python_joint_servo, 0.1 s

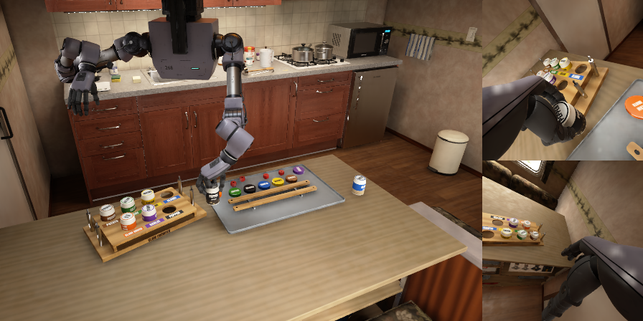R joints 20 67 133 -118 92 -141, 394 -304 1190, 0 0 -100, 100 0 0, 96, tips 15 -12 123, 26 105 124, 5 106 125, -16 106 122, -40 102 103. L joints 36 6 75 41 -99 -66, 589 213 967, 0 0 -100, -26 97 0, 42, tips 15 -18 124, 23 -74 125, 5 -75 126, -12 -43 55, -28 -40 51. Torso joints 788. Base. Camera 1648 424 1673, -87 -9 -48, -10 99 1
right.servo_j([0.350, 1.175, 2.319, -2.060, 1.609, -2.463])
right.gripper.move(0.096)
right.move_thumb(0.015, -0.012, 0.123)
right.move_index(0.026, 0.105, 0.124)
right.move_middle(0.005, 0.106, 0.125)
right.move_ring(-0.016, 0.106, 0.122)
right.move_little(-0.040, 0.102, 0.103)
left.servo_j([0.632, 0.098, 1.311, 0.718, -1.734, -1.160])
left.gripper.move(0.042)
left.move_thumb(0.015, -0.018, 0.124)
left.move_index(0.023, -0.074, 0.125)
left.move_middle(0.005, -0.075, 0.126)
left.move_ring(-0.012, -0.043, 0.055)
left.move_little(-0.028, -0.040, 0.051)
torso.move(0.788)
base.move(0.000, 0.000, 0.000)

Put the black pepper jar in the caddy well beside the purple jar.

right.servo_j([0.349, 1.176, 2.319, -2.058, 1.607, -2.462])
left.servo_j([0.699, -0.027, 1.228, 0.611, -1.724, -1.176])
left.gripper.move(0.027)
left.move_thumb(0.018, -0.049, 0.115)
left.move_index(0.022, -0.058, 0.121)
left.move_middle(0.005, -0.057, 0.120)
left.move_little(-0.027, -0.040, 0.050)
